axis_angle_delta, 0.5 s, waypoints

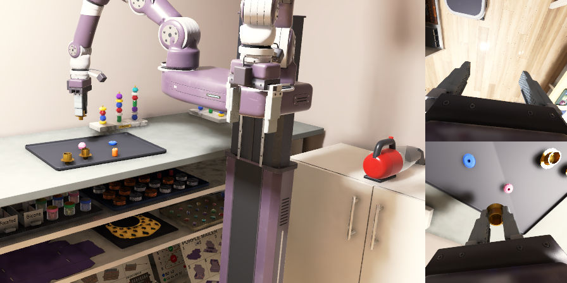R 189 -580 136, 0 1 -100, 77 64 0, 27. L 325 364 309, 0 0 -100, 0 100 0, 94. Base. Camera 1077 1025 534, -67 -69 -26, -72 69 5

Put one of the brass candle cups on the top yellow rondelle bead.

right position: -0.1 -2.2 1.2; rotation: 0.01 -0.01 1.00 10.0; gripper: 0.0
left position: 0.0 0.0 0.0
base: 0.0 0.0 0.0
